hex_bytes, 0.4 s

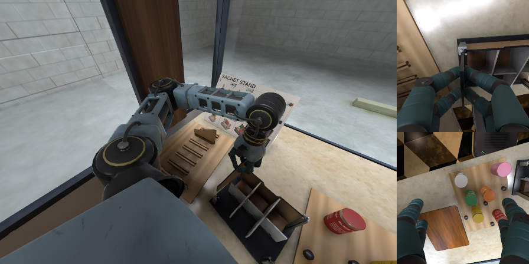R 426 234 -184, 0 100 0, -57 0 82, 112, tips 19 -66 131, 19 66 131, -19 66 131, -19 -66 131. L 145 395 237, -1 100 0, 56 1 -83, 0, tips 19 6 130, 19 -7 131, -19 -7 131, -19 7 131. Base. Head 55 45. Camera 567, 0 71 71, 100 0 0

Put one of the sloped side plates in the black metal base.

80080080080080080000080080080080080080080080080080080080080E81F8DE818805717FFF800800800800800800800800800800800800800800800800800
